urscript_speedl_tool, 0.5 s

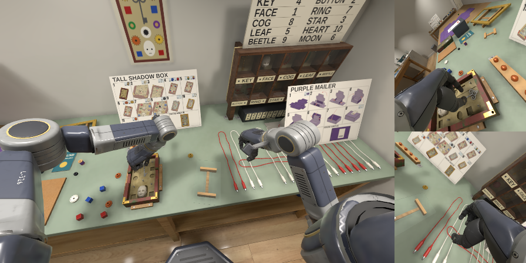R 181 476 332, 0 100 0, -31 0 95, 24, tips 15 19 124, 15 74 125, 7 43 74, -10 40 66, -21 39 59. L -232 566 335, -5 100 -2, 97 5 23, 4, tips 15 -33 124, 15 -61 126, 6 -44 74, -10 -40 66, -21 -39 59. Base. Camera 620, 0 74 68, 100 0 0

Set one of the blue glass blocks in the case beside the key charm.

speedl(in_tool([0.000, 0.000, 0.000, 0.00, 0.00, 0.00]), a=5) # right
rq_move(191) # right
set_thumb([0.000, 0.000, 0.000]) # right
set_index([0.000, 0.000, 0.000]) # right
set_middle([0.000, 0.000, 0.000]) # right
set_ring([0.000, 0.000, 0.000]) # right
set_little([0.000, 0.000, 0.000]) # right
speedl(in_tool([-0.019, -0.061, -0.040, -0.01, 0.01, 0.52]), a=5) # left
rq_move(243) # left
set_thumb([0.000, 0.000, 0.000]) # left
set_index([0.000, 0.000, 0.000]) # left
set_middle([0.000, 0.000, 0.000]) # left
set_ring([0.000, 0.000, 0.000]) # left
set_little([0.000, 0.000, 0.000]) # left
set_base([0.000, 0.000, 0.000])
